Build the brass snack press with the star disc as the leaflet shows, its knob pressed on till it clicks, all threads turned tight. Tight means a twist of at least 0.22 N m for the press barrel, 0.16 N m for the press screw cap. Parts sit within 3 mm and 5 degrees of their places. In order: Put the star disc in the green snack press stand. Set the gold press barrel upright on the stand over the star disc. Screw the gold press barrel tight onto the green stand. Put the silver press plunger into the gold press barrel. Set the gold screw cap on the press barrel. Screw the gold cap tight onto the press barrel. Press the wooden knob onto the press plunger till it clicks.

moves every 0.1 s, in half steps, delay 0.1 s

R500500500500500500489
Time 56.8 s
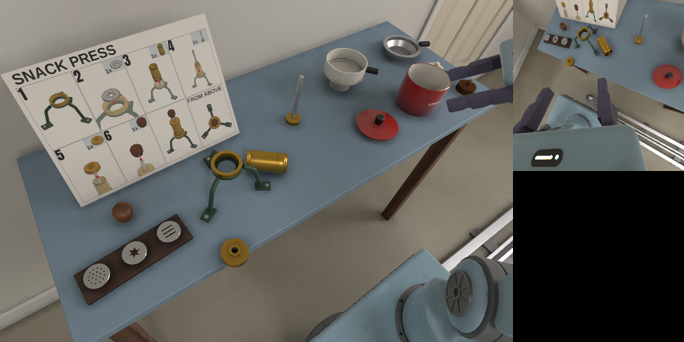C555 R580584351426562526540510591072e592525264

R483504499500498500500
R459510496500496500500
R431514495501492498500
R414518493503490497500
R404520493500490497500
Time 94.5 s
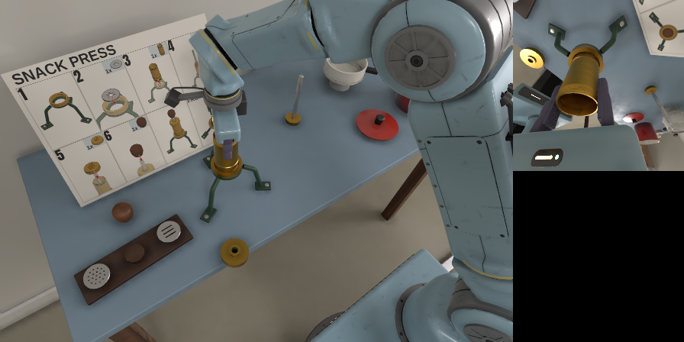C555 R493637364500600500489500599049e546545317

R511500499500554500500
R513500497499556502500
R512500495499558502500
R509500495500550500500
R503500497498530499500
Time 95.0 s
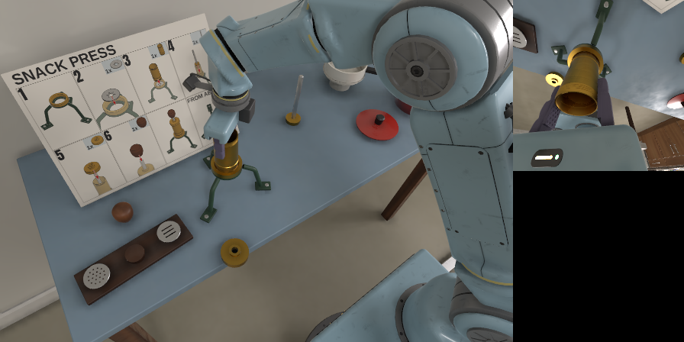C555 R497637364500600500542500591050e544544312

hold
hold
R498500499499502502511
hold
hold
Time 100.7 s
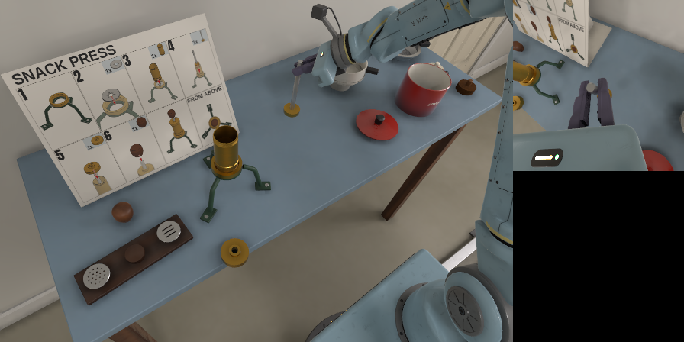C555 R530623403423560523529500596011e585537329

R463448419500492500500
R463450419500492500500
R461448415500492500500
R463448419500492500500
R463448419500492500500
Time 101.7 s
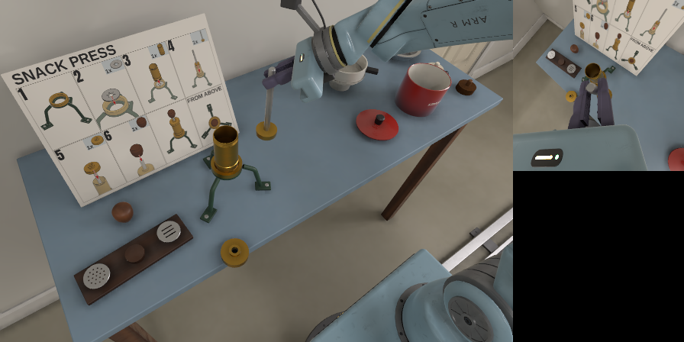C555 R511596361421560512515500599011e588525294

R489484475
R496492492
hold
hold
R478502508
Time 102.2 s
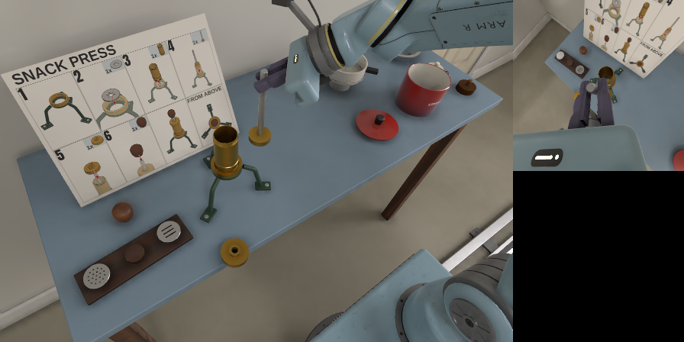C555 R508592355421560511514500599011e589524289

R456502515499500502500
R444504521
R445504519
R453504515
R464506512
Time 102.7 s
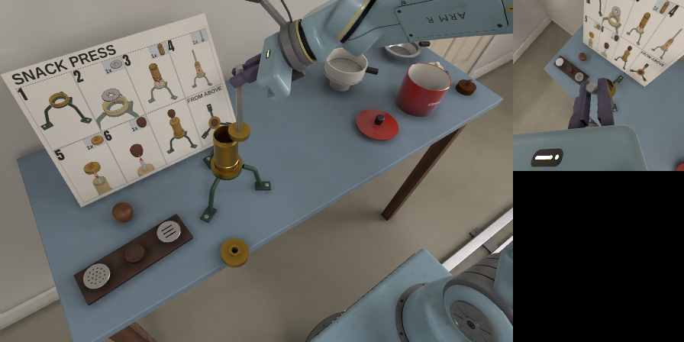C555 R497593359421560511514500599011e584526297

R482510506
R493516502
R500518500
R502516501
R502510501
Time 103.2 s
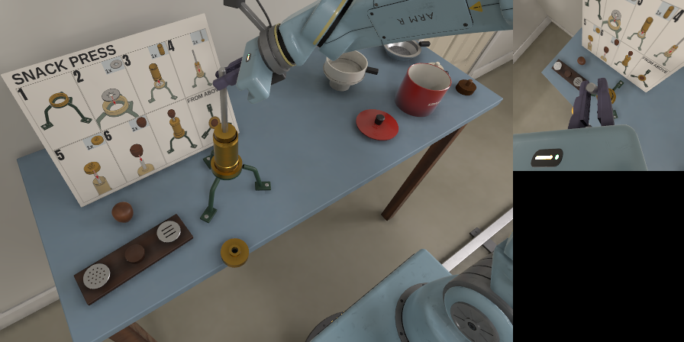C555 R492597360421560511513500599011e581527302

R500508500
hold
hold
R500532500
R499560502
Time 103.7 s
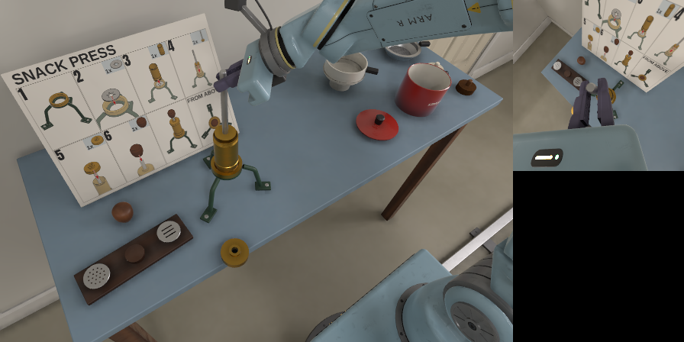C555 R492598360420560511514500599011e581527302

R499580502
R499584502
R499572502
R499556502
R500542500
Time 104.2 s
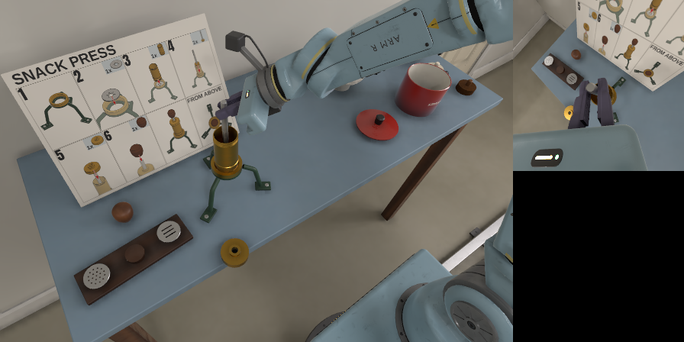C555 R492615360420560511514500599011e577530310

R500534500
R499530502
R499528502
R500520500
hold
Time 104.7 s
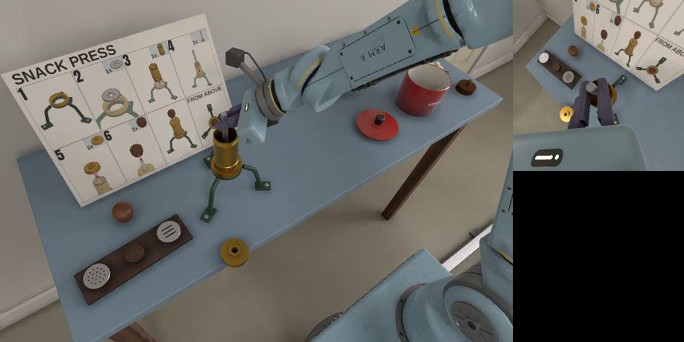C555 R492621360420559511513500599011e574532315

hold
R499506502500500500500
R499502502500500500519
hold
hold
hold
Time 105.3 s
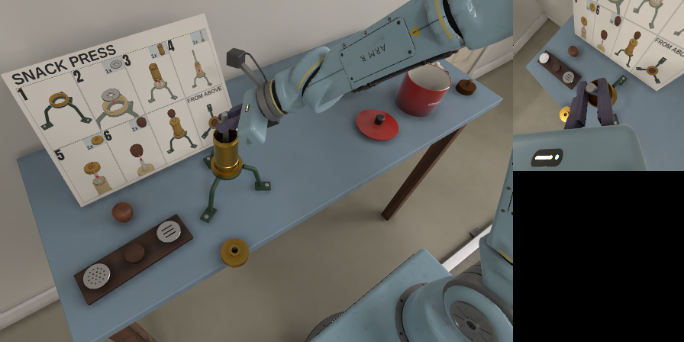C555 R492621360420559511513500599020e574533315

R503498500
R515492504
R530484507
R551476501
R560480488500498500540
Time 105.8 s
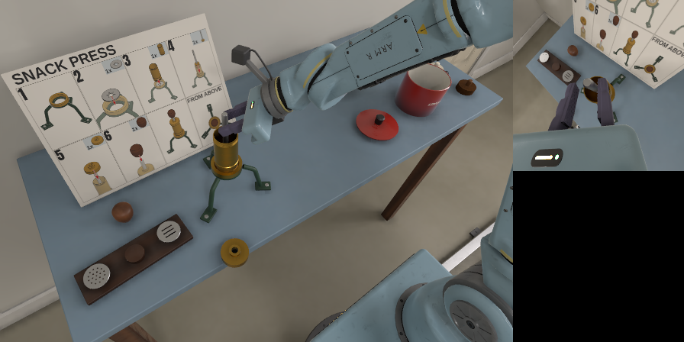C555 R495620361420559511513500599030e576532313

R540514468500486497540
R510556454500474494540e498510530
R493578447500470494532
R489578444500470494500
R488580440501470493500
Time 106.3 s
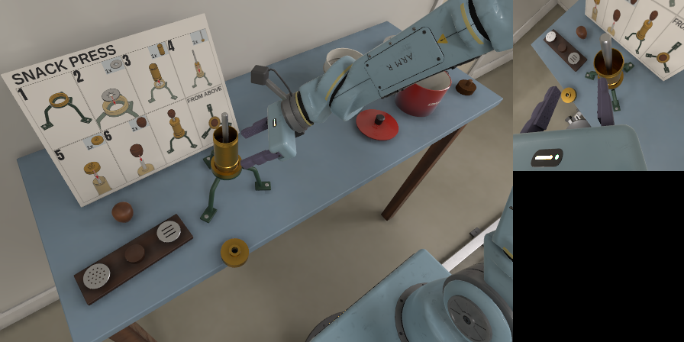C555 R503629350421561496495500600072e577533318

R489580441501470493500
R491578443502472494500
R491578443502472494500
R491574443500472494500
R491568448501474496500
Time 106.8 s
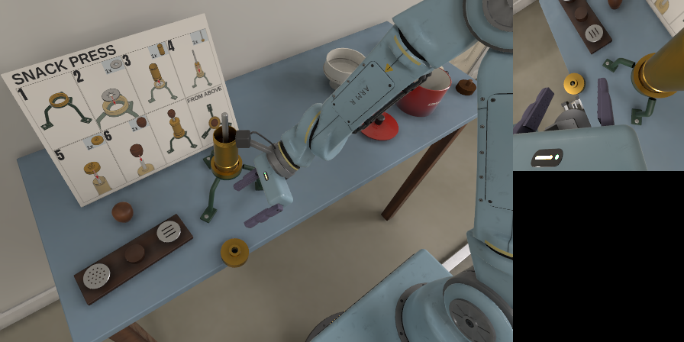C555 R500648336428566478470500596072e568541329

R492554460501480496500
R495538472501486496500
R499520486
R501506496500498500500
hold
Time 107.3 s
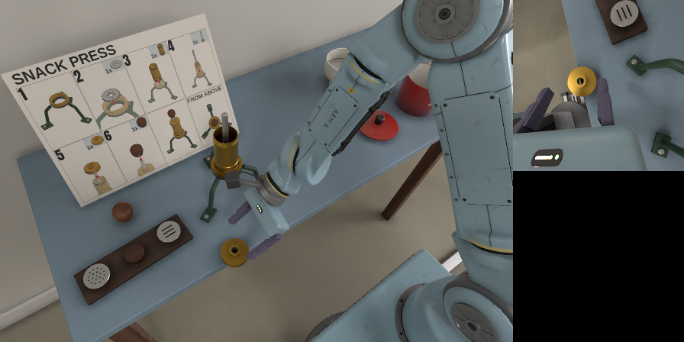C555 R498661326435568467455500589072e560549336

hold
R488518495
R481534489
R479540488
R488534490
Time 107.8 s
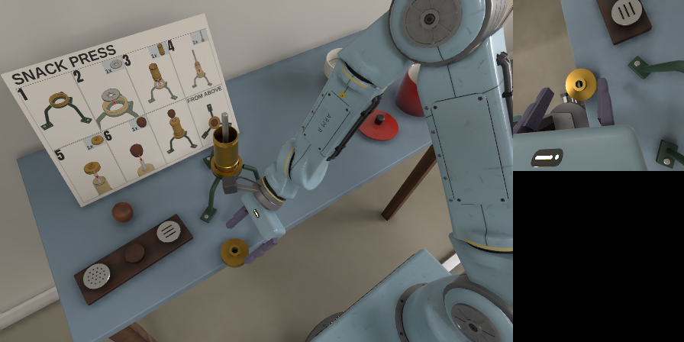C555 R496665325435568467455500589072e556552338

R494532492501500498500
R500528494
R501516496
R501506498
hold
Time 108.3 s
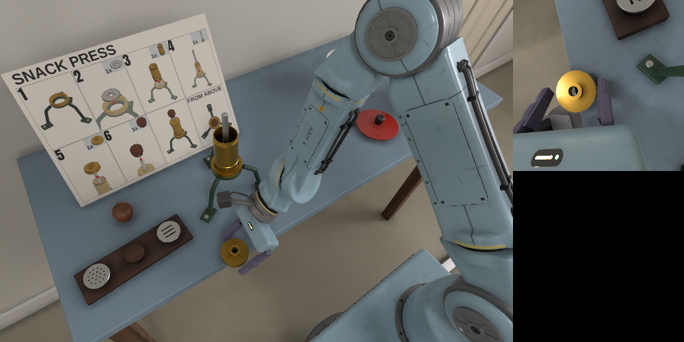C555 R495672323435569467455500589072e550558341

hold
R500500500500500500478
hold
hold
hold
hold
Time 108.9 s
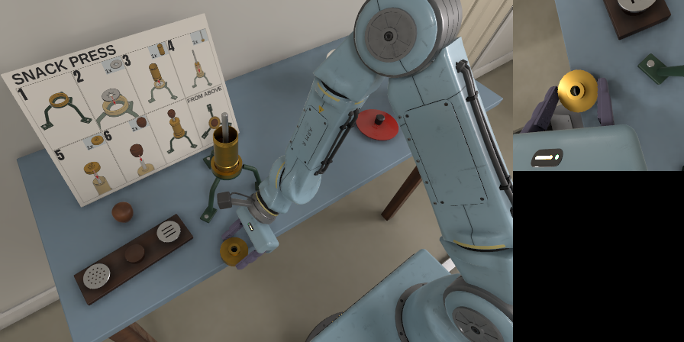C555 R495673323435569467455500589058e550559341

hold
R500494500e507498504
R500472503e522478492
R502444507500502500500e537456474
R503422515500504500500
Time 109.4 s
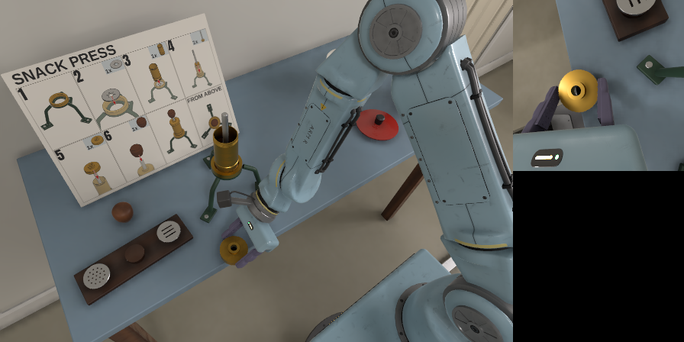C555 R495668323435569467455500589058e555554339

R502412528499508502500
R502406541499512502500
R504406545500512500500
R504404548500512500500
R504404548500514500500
